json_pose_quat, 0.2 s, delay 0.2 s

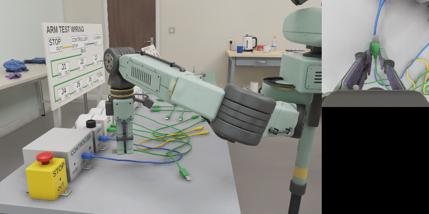R 675 102 68, -1 0 -100, 35 -94 0, 15. Base. Camera 461 804 398, 15 -95 -28, -99 -15 0
{"arm": {"position": [0.675, 0.102, 0.068], "rotation": [0.001, -0.984, -0.176, 0.004], "gripper": 0.015}, "base": [0.000, 0.000, 0.000]}

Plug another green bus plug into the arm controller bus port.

{"arm": {"position": [0.735, 0.071, 0.055], "rotation": [0.002, -1.000, -0.008, 0.000], "gripper": 0.000}}
